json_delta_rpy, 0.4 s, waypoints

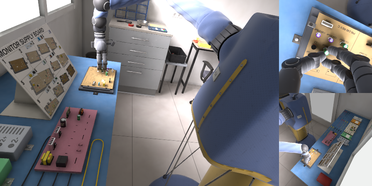R 686 -379 51, -10 6 -99, -45 88 10, 0, tips 0 -10 176, 15 14 179, -15 1 174. Camera 427 577 531, 0 -84 -53, -98 -11 17

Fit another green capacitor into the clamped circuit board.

{"arm": {"position": {"x": -0.3, "y": 0.4, "z": -8.0}, "rotation": {"roll": 0.6, "pitch": 0.1, "yaw": 0.0}, "thumb": {"thumb_x": 0.0, "thumb_y": 15.1, "thumb_z": -7.0}, "index": {"index_x": 0.0, "index_y": -24.8, "index_z": -11.8}, "middle": {"middle_x": 0.0, "middle_y": -5.4, "middle_z": -2.6}}}
